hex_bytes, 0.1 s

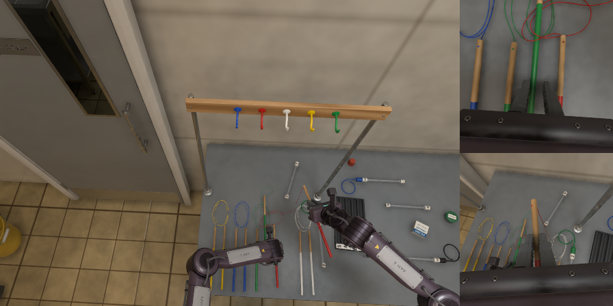R 313 1178 386, -24 78 58, 96 9 28, 9. L 172 1511 300, 1 92 40, 100 0 -3, 21. Base. Camera 1533, 0 89 45, 100 0 0

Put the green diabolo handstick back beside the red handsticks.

800800800800800800FFC8DA8017F780284A804D01800800800
